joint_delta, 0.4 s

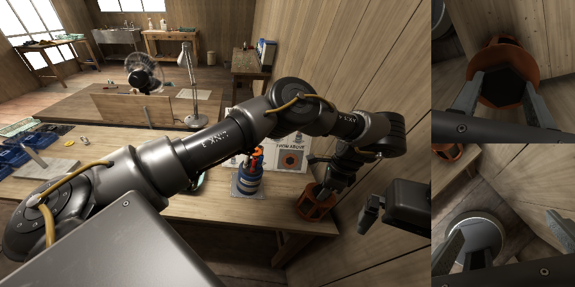R joints 159 4 -122 131 -47 36 -159, 369 -126 359, 19 -23 -95, 6 -97 25, 110. L joints 102 -15 -120 53 -70 29 75, 596 -32 140, 0 0 -100, 100 10 0, 50. Torso joints 667. Head 40 41. Camera 115 54 632, 58 49 -65, 64 -76 0

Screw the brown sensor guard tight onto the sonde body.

R501500501501500500502500 L550513527522466521499490
